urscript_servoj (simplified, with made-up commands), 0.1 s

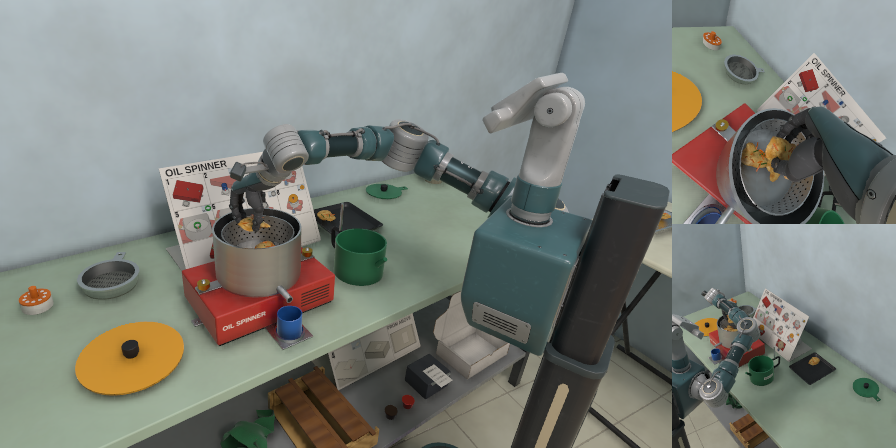R joints 108 -6 -88 69 70 -90 79, 581 200 1013, 0 -1 -100, 100 -9 0, 28, tips 14 25 125, 24 67 125, 7 68 126, -10 41 65, -22 40 59. Torso joints 564. Base. Camera -85 820 1488, 50 -73 -46, -80 -59 6
servoj([1.8849, -0.1066, -1.5385, 1.2070, 1.2226, -1.5736, 1.3839])
rq_move(182)
set_thumb([0.014, 0.025, 0.125])
set_index([0.024, 0.067, 0.125])
set_middle([0.007, 0.068, 0.126])
set_ring([-0.010, 0.041, 0.065])
set_little([-0.022, 0.040, 0.059])
set_torso([0.564])
set_base([0.000, 0.000, 0.0000])

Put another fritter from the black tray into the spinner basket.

servoj([1.8432, -0.1123, -1.5513, 1.2224, 1.1967, -1.5354, 1.3861])
rq_move(192)
set_thumb([0.015, 0.028, 0.124])
set_index([0.023, 0.066, 0.125])
set_middle([0.007, 0.067, 0.125])
set_base([0.000, 0.000, -0.0001])
